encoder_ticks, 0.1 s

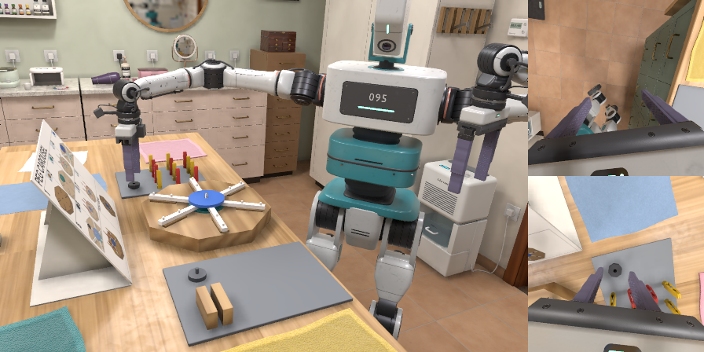R joints 120 83 -128 62 -83 84 -137, 370 -682 939, 0 0 -100, -91 -41 0, 58. L joints 112 58 -85 118 112 -106 -54, 364 248 1107, 1 0 -100, 89 -45 0, 115. Torso joints 384. Base. Camera 1314 146 1442, -86 -35 -38, -39 92 5
3409,2991,594,2748,1102,3007,486,58,3324,2712,1086,3385,3321,846,1436,115,384,0,0,2048

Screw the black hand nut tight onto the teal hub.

3375,2982,587,2739,1126,2975,481,58,3324,2712,1086,3385,3321,846,1436,115,384,0,0,2048
